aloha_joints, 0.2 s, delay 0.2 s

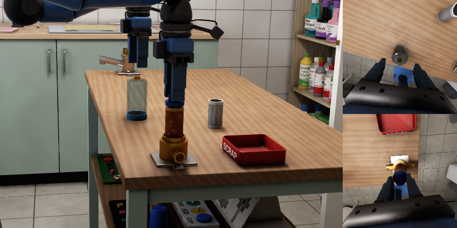R joints -35 38 53 0 -91 -170, 550 114 153, 0 0 -100, 42 -91 0, 35. L joints 37 10 99 0 -109 169, 409 465 165, 0 0 -100, 44 -90 0, 75. Torso joints 845. Base. Camera 669 -1082 408, -10 96 -24, 99 11 3
[0.652, 0.179, 1.728, 0.002, -1.911, 2.946, 0.80, -0.613, 0.669, 0.923, 0.000, -1.591, -2.963, 0.37, 0.845, 0.000, 0.000, 0.000]

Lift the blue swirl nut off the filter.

[0.651, 0.180, 1.726, 0.001, -1.910, 2.947, 0.80, -0.613, 0.669, 0.922, -0.001, -1.589, -2.491, 0.36, 0.845, 0.000, 0.000, 0.000]
